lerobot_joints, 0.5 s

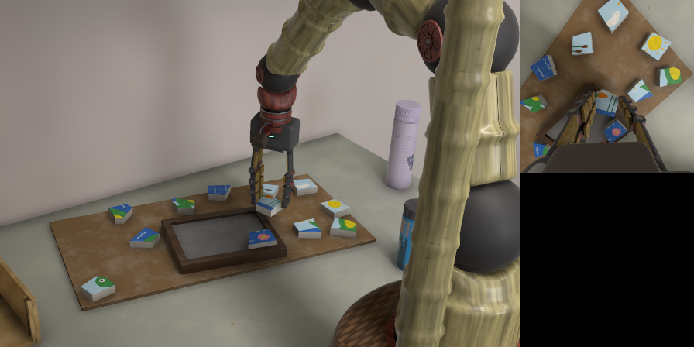R joints 20 20 52 63 0 44 42, 624 -221 84, 1 -1 -100, -89 -46 0, 49. Torso joints 360. Camera -343 728 851, 64 -61 -47, -67 -74 4
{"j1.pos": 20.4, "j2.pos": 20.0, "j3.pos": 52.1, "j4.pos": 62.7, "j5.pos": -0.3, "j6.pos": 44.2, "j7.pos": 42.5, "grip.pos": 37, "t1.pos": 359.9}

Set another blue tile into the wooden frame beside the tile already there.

{"j1.pos": 16.0, "j2.pos": 17.5, "j3.pos": 53.0, "j4.pos": 66.3, "j5.pos": 0.1, "j6.pos": 42.5, "j7.pos": -4.6, "grip.pos": 33, "t1.pos": 359.9}
